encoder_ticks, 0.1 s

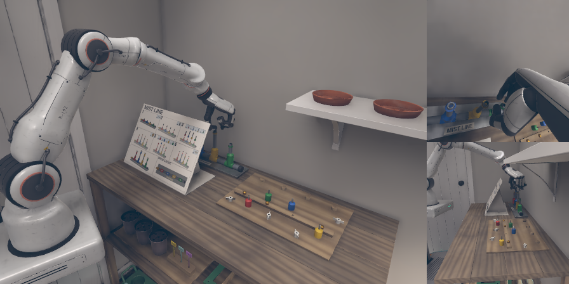R joints -16 29 83 -37 41 39, 777 177 186, 2 7 -100, 97 -25 0, 4, tips 25 48 154, 25 86 157, 9 61 105, -14 57 94, -30 55 85. Torso joints 488. Base. Camera 109 -727 639, 52 74 -41, 82 -57 2
1861,2381,2996,1628,2520,2490,4,25,48,154,25,86,157,9,61,105,-14,57,94,-30,55,85,488,0,0,2048

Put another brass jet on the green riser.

1923,2384,2999,1721,2476,2351,4,25,49,154,25,85,156,8,62,106,-14,57,94,-29,55,85,488,0,0,2048
